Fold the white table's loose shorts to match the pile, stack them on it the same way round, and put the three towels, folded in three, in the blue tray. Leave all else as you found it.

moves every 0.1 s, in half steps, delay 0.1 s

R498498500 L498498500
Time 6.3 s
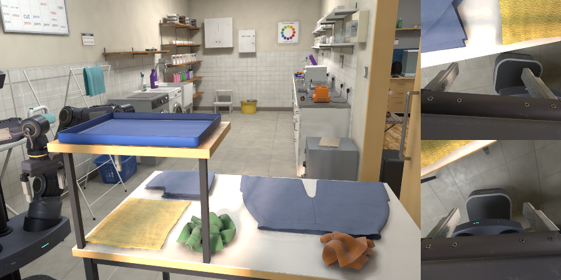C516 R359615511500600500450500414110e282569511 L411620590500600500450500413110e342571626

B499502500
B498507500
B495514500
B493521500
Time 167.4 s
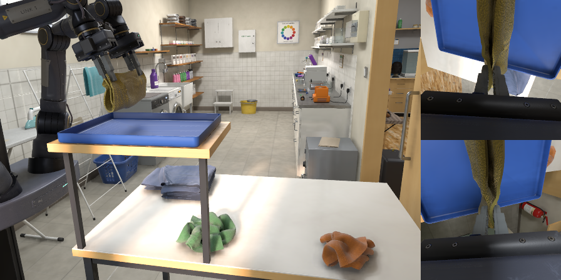C516 R430522489535593493591464480009e340490467 L441522537535593493409536520007e354486581

R550508485496500487500 L552508485496500487500
R552508483496500487500 L554508484496500487500
R556508484497500485500 L556508484496500487500
R558510484495500485500 L558508483497500485500
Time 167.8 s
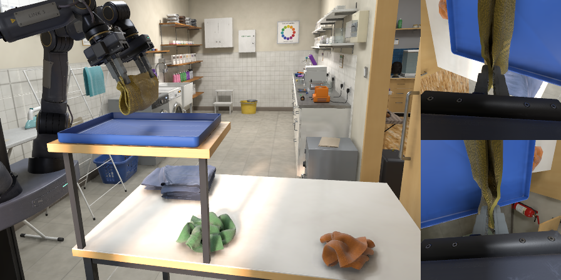C516 R441524486543590491588456480009e344491467 L452524533543590491412544519007e359487577

R556508482495500485500 L558508484497502485500
R556508482497500485500 L558508484495502485500
R556508484497502485500 L556508484495500485500
R556508484497502485500 L556508482497500485500
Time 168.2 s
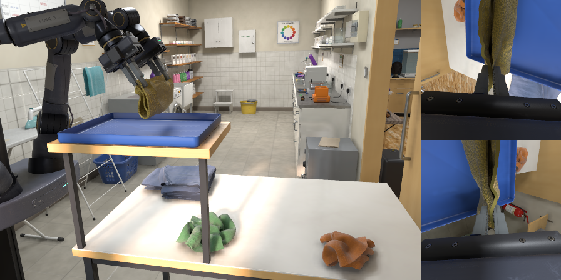C516 R454526483551585488583447481009e350493468 L465526530551585488417553519007e365489572

R556508484497500485500 L556506482497502485500
R556506482497500485500 L556508484496502487500
R556510484495500485500 L556508484497500485500e531520473
R554512486495502485500 L556512484497500485500e530520473
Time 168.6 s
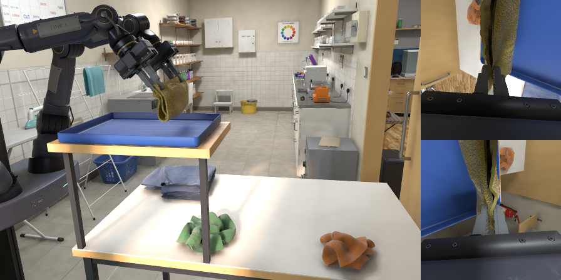C516 R467528479559579486577439482009e356496469 L477528526559580486422560518007e371493568

R547522487496502489500 L550520485496502487500e528520479
R539534489500500492500 L543532488496502491500e527518485
R528546493 L530542491497500493500
R515550495 L517550495
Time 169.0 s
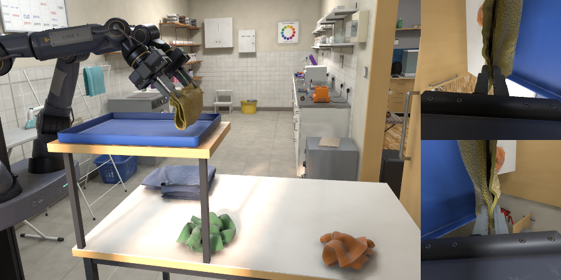C516 R477534476565575485573434483009e362499470 L488534523564575484427566517007e377497563

R504552499500500502500 L506554499502500502500
R496552501501500506500 L498554502503500507500
R485546505503500515500 L485546505503500515500
R474536507506500523500 L474540507506500523500
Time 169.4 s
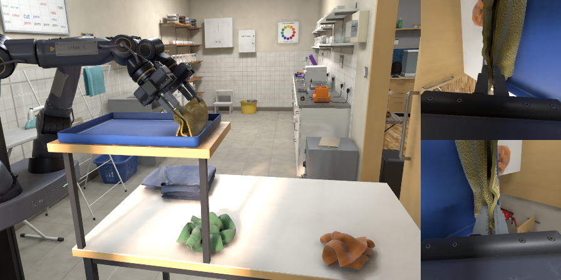C516 R478546476562577485575436482009e364501469 L490546523562577485425564518007e380499562

R472530507507500528500 L472530507507500528500
R474526507509500530500 L472526507507500530500
R476522508509500530500 L476524508509500530500
R476520508507500530500 L477522506509500530500
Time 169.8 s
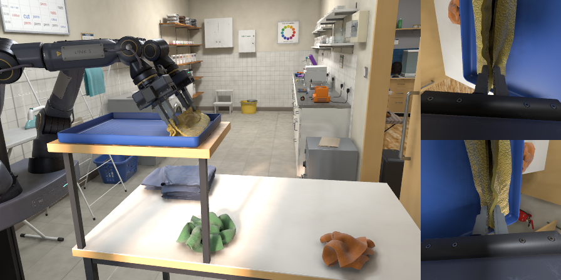C516 R473552477545589489586454479009e368504469 L484552524546588489414547520007e384502561

R478520506507500528500 L478518506507500528500
R481516505506500523500 L480516506505500525500
R485510503505500519500 L485512505505500519500
R489506504504500513500 L489508504504500513500
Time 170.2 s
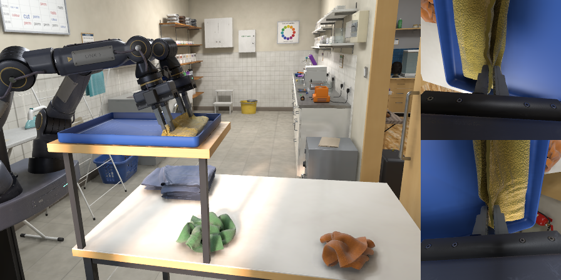C516 R469556478528596493593471478009e375509470 L481556525528596493407528522007e391508559

R491504502501500506500 L491502502
hold
hold
hold
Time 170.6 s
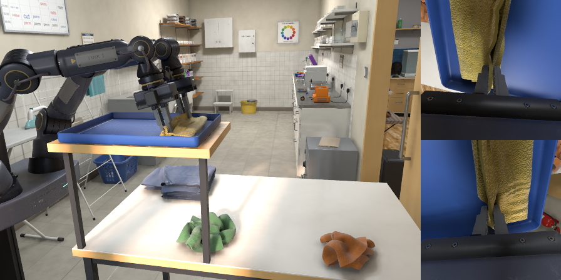C516 R468557478524597494594475478009e377511471 L480557525524597494406525523007e393510558

R498504500501500504500 L498504502501500504500
R498508500502500509500 L498508502502500509500
R498512500502500511500 L498512500502500511500
R498512502502500511500 L498512502502500511500
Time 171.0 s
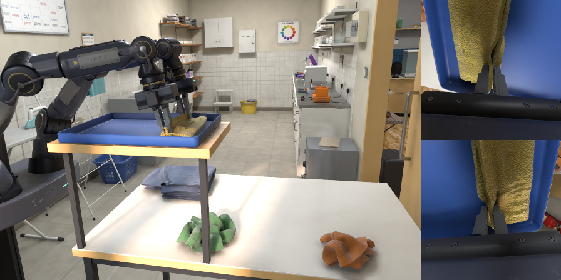C516 R469558478521598495595479477009e379512472 L480558525521598495405521523007e395512558

hold
L498508502
hold
hold
R496506499500500502510 L498506502502500502510
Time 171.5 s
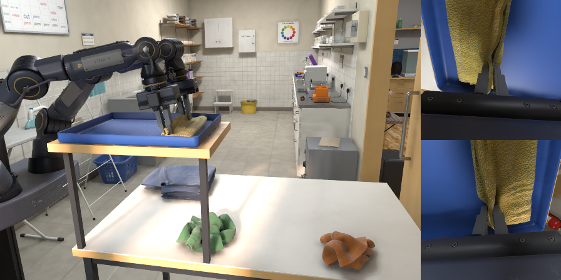C516 R469558478518598496596482477009e381515473 L480558525518598495404518523007e398515557

R494506501500500502509 L493506503
R489506502500500502518 L489508504500500502519
R485506503 L487508506
R485504503500500500519 L485506505500500500526
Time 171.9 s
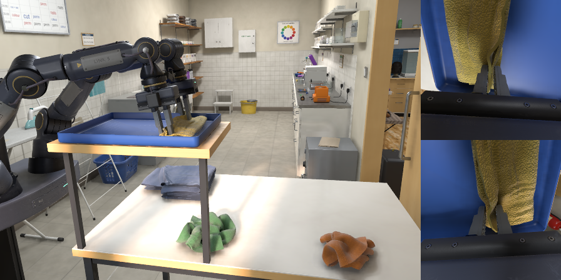C516 R468559479517598496596482477018e381514472 L479559525517598495404518523017e397515557

R487502504 L487502504
R487502504500500500519 L487500504500500500509
R487500504 L487500504
R487500504 L489498504
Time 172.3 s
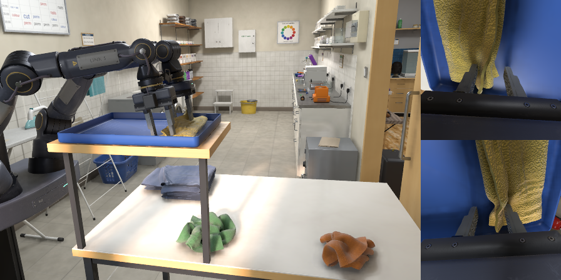C516 R465559479518598496596482477046e378512471 L477559526517598495404518523045e394511558

L491500502
hold
hold
hold
R498488502 L498490502500500498500
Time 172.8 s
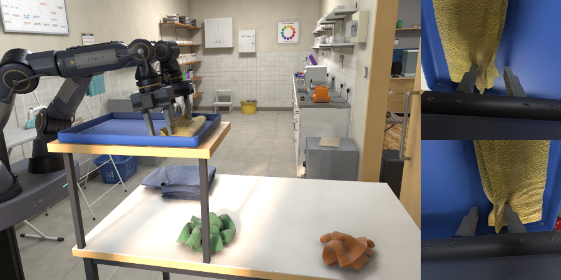C516 R464559479517598496596482477046e377511470 L476559526517598495404518523045e393510559

R500478500499500496495 L500478502501500496496
R500472500497500493500 L500470500499500494500
R500468500498500491485 L502468500498500491485
R502468500498500489500 L502468500496500489500
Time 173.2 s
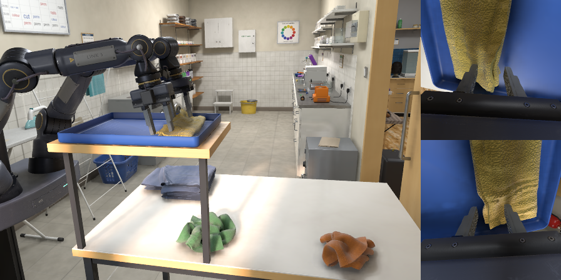C516 R465556479520598495595480477041e376510471 L476556526519598496405520523045e392509559

R504472501498500489489 L504470501496500489476
R504472499496500489500 L504472499496500489500
R504472499496500487493 L504474499498500487492
R502476498498500489500 L502476500498500489500
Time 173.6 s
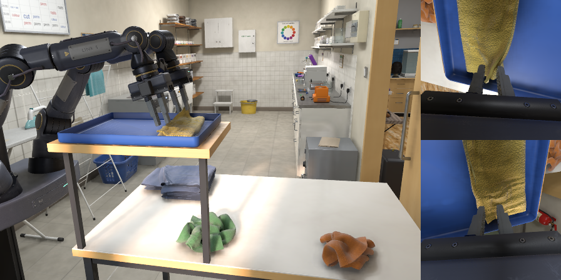C516 R466550479527596493593472478019e373507471 L477550526527596493407528522020e390506560

R502478500498500491500 L500478500498500491500
R502488500
L500496500
R498500502500500498500
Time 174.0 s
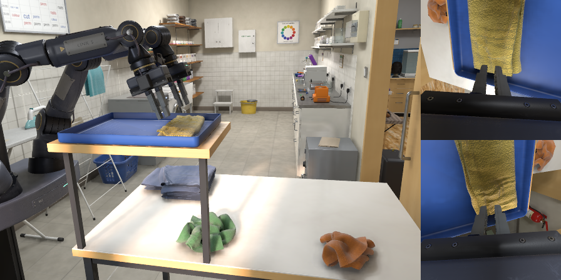C516 R467546479533594492592466478012e371505471 L478546526533594492408534522012e387504561

hold
R496498501
hold
hold
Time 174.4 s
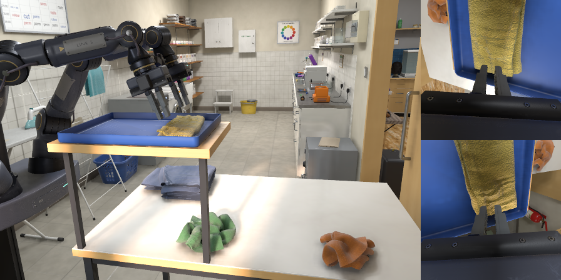C516 R467546479534594492591466478012e371505471 L478546526533594492408534522012e388504561

L496498501
hold
R496496501 L496498501500500498500
hold
hold
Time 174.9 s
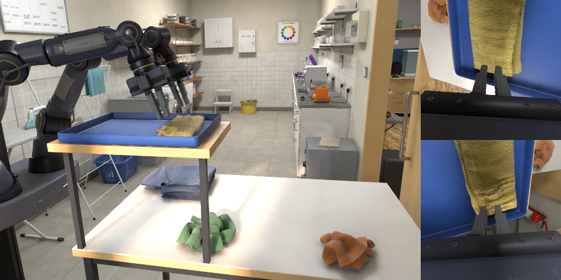C516 R467546479534594492591466478012e371505471 L478546526533594492409534522012e387504561

hold
R489496502 L490494508
R477490502 L481490517
R460482505 L465482526e468474516
R448476506 L455478534e457466522
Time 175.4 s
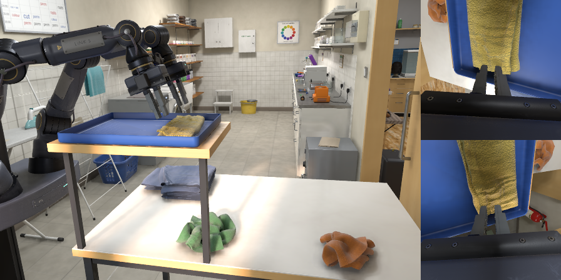C516 R465545479533594492591466478012e369503470 L477545527533594492409534522012e385502562

R433472508 L443472542
R426472506 L438472549
R426476502502504500500 L433476552
R435482500502508500500 L437480551500496502500
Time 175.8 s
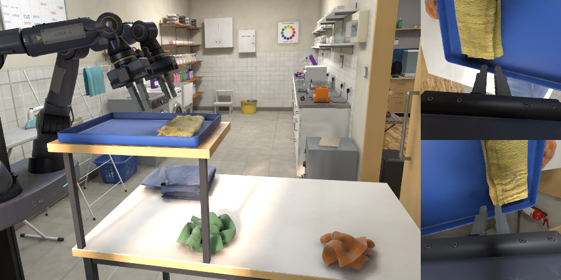C516 R452540480534594492591465478012e356496467 L466540535534594492409535522012e373493570

R454490497506516501500 L452486538497486504500
R472496497508524501503 L471492525495476505503
R482498497508528500500 L481498517495472505500
R482498499508528500504 L481498517495470505504
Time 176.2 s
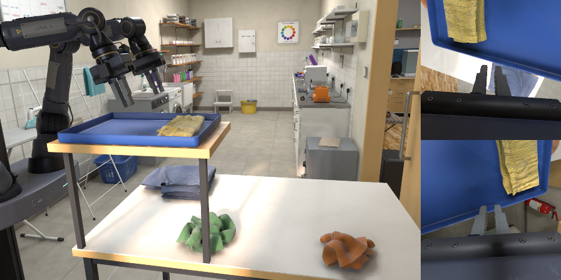C516 R442537479533594492588466467012e348493465 L455537543533594493407533513012e364489578

R480496498508528500500 L476496518495470507500
R480496498508528500500 L476498518495470507500
R480498498510528500500 L478500518495470505500
R480500496510526500500 L478500518495470505500
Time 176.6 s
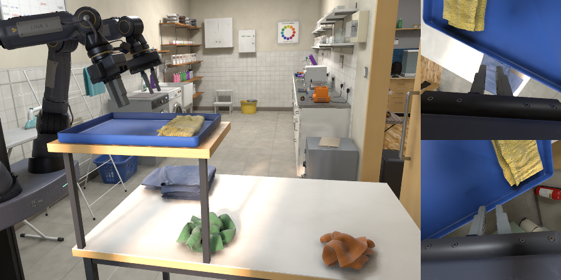C516 R439537479531594491579469447016e345492465 L451537547530595496405529490016e362488580

R482500497509526498500 L478500518495472505500
R482498497509528498504 L478500518495472505504e488498498
R480498498508528500500 L478500518495470507500
R480500498508528500505 L477500516495470507505
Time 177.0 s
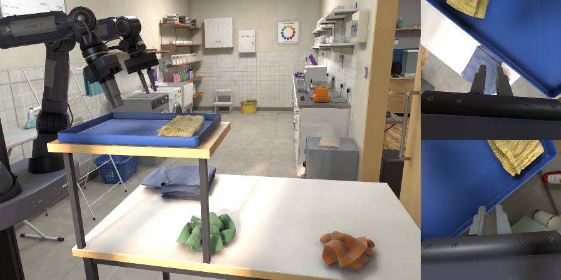C516 R435537478530595491566472430016e341491465 L447537551527596498408525469016e359487581

R482500497508528500500 L479500516495470505500
R482500497508528500504 L478500518495470505500
R480500496508528500500 L478502518495470505500
R480500496509528498500 L479502516495470505503
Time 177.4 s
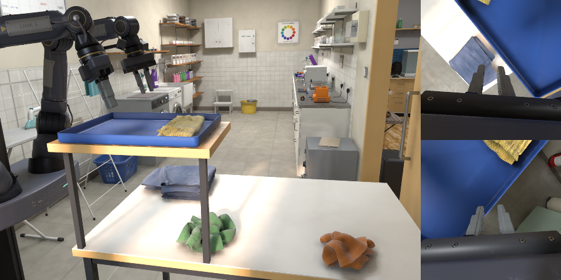C516 R431537477529595491550477416023e339490465 L443537554523597500417519448021e356486582

R480500496511526498500 L477500516495472505500
R482500497510526500500 L477500516495472505500
R482500497508528500500 L478500518495470505500
R482500497508528500503 L478502518495470507500
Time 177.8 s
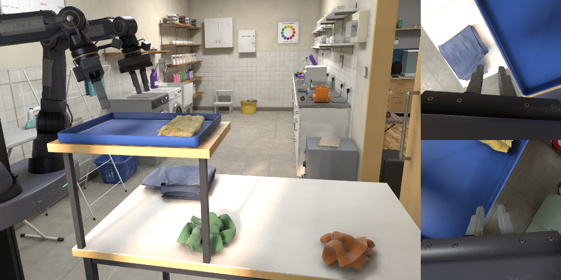C516 R428538476528596492532483407023e335490464 L439538557519598501429514431024e354486585

R480500496508528500500 L476502518495470507500
R480500496508528500505 L479500516495470505503
R482502497509528498500 L479500516495470505500
R482502497509526498504 L479500516495470505505
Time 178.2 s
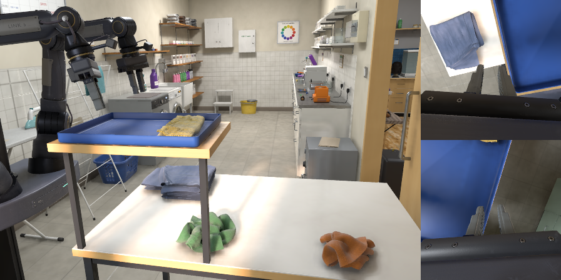C516 R424538475526596492511489401025e333489463 L434538561515599500446508416024e352486587

R482500497508526500500 L479500516495472505500
R482500497508526500500 L479500516495472505500e488498508
R482500497508524500500 L481502515495474505500
R484500497508522500500 L482500511495478505500
